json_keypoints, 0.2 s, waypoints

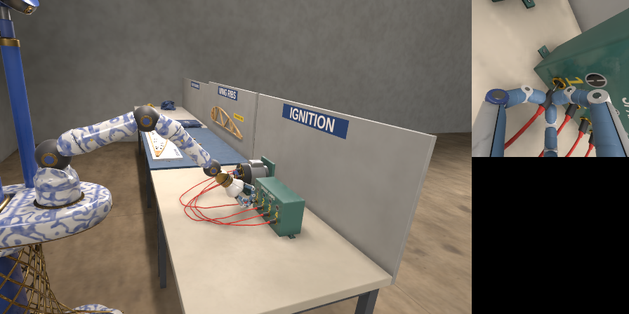R 808 -51 53, 73 -5 -68, 28 -89 36, 13, tips 0 -16 132, 10 5 132, -13 8 133. Base. Camera 307 -1091 625, 35 89 -30, 93 -35 7
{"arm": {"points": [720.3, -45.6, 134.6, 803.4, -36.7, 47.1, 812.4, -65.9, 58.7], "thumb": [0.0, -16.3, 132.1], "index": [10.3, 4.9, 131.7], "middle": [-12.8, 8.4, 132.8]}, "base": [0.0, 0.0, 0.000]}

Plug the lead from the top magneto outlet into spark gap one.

{"arm": {"points": [714.4, -46.4, 123.2, 809.9, -42.0, 49.9, 814.7, -59.8, 57.8], "thumb": [0.0, -10.3, 128.0], "index": [7.2, 3.8, 128.7], "middle": [-7.8, 1.4, 128.8]}, "base": [0.1, 0.0, 0.000]}
